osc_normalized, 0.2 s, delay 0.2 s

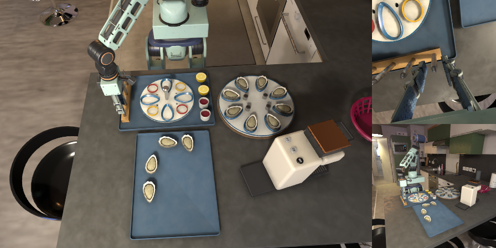R 505 -237 102, 0 0 -100, 100 6 0, 36. Base. Camera 1168 11 973, -54 2 -84, 5 100 -1

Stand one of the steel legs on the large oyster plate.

[0.000, 0.000, 0.000, 0.000, 0.000, 0.000, 0.99, 0.000, 0.000, 0.000]
